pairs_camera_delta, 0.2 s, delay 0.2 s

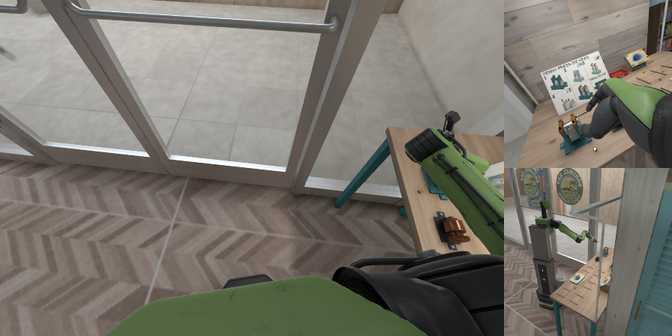R 594 -23 613, 55 -11 83, 71 58 -40, 18, tips 14 24 124, 15 71 125, 6 44 74, -10 40 66. Base. Head -8 58. Camera 754, 0 -53 -85

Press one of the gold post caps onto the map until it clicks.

position x=-1 y=+25 z=+41 grip=+1 thumb thumb_x=+0 thumb_y=+0 thumb_z=+0 index index_x=+0 index_y=+0 index_z=+0 middle middle_x=+0 middle_y=+0 middle_z=+0 ring ring_x=+0 ring_y=+0 ring_z=-1 | base forward=+0 left=+0 turn_left=+0.0
